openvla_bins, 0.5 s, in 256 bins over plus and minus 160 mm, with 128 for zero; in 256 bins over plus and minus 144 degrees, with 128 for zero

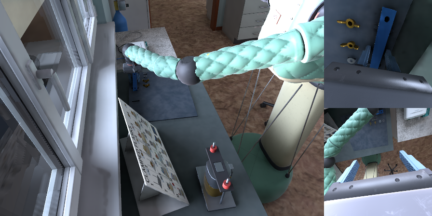R -25 -618 1037, 4 72 69, -16 -68 72, 110. L -173 -174 1423, 4 72 69, -99 11 -5, 40. Camera 882, -4 -72 -69

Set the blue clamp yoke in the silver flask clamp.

128 128 128 128 128 128 255 128 128 128 128 128 128 0
